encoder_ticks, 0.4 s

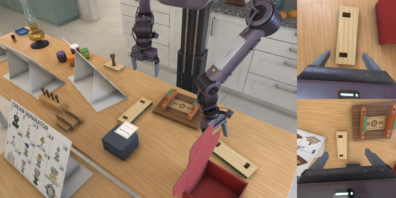R joints -3 2 -31 113 0 -110 31, 372 -46 1040, 0 0 -100, 0 100 0, 110. L joints 67 37 -124 73 -49 -29 23, 454 361 854, 14 40 -91, 94 -33 0, 97. Torso joints 946. Base. Camera 1160 473 1666, -64 -41 -65, -51 86 -4
2016,2070,1696,3337,2052,798,2396,110,2813,2468,637,2883,1492,1721,2314,97,946,0,0,2048

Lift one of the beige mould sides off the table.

2016,2070,1696,3338,2052,798,2396,110,2745,2437,658,2771,1547,1743,2251,97,946,0,0,2048
